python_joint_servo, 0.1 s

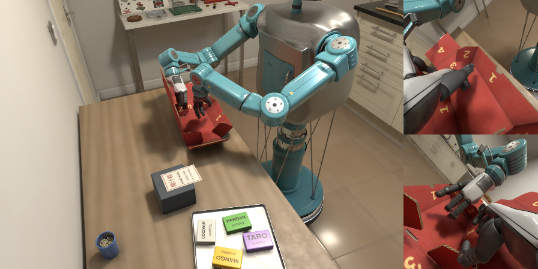R joints 51 24 -27 88 78 -81 -51, 538 -100 72, 12 23 -97, 11 96 24, 28, tips 16 17 106, 16 77 108, 6 43 74. L joints 72 8 -62 81 68 -92 -28, 478 -5 51, 1 34 -94, 3 94 34, 0, tips 64 -95 80, 23 -80 105, 5 -87 113. Torso joints 283. Base. Camera 897 910 769, -31 -72 -62, -90 44 -6
right.servo_j([0.890, 0.413, -0.479, 1.538, 1.357, -1.411, -0.898])
right.gripper.move(0.028)
right.move_thumb(0.016, 0.017, 0.106)
right.move_index(0.016, 0.077, 0.108)
right.move_middle(0.006, 0.043, 0.074)
left.servo_j([1.264, 0.134, -1.090, 1.420, 1.189, -1.606, -0.488])
left.gripper.move(0.000)
left.move_thumb(0.064, -0.095, 0.080)
left.move_index(0.023, -0.080, 0.105)
left.move_middle(0.005, -0.087, 0.113)
torso.move(0.283)
base.move(0.000, 0.000, 0.000)

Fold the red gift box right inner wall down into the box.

right.servo_j([0.877, 0.407, -0.472, 1.509, 1.372, -1.399, -0.940])
right.gripper.move(0.029)
right.move_thumb(0.014, 0.016, 0.106)
right.move_middle(0.006, 0.044, 0.075)
left.servo_j([1.358, 0.150, -1.088, 1.454, 1.279, -1.659, -0.436])
left.move_middle(0.005, -0.085, 0.111)
torso.move(0.281)
